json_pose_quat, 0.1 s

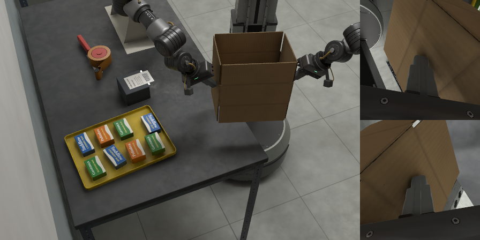R 468 -240 257, -21 60 -77, -11 -80 -59, 0. L 451 54 257, -17 -62 -77, 18 -79 59, 0. Base. Camera 1595 -352 1397, -64 -1 -77, 1 100 -2
{"right": {"position": [0.468, -0.240, 0.257], "rotation": [0.317, -0.941, 0.020, 0.120], "gripper": 0.000}, "left": {"position": [0.451, 0.054, 0.257], "rotation": [0.322, 0.939, 0.061, -0.109], "gripper": 0.000}, "base": [0.000, 0.000, 0.000]}

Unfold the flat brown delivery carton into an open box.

{"right": {"position": [0.467, -0.237, 0.258], "rotation": [0.321, -0.939, 0.020, 0.121]}, "left": {"position": [0.451, 0.051, 0.258], "rotation": [0.327, 0.937, 0.060, -0.110]}, "base": [0.002, 0.000, 0.025]}
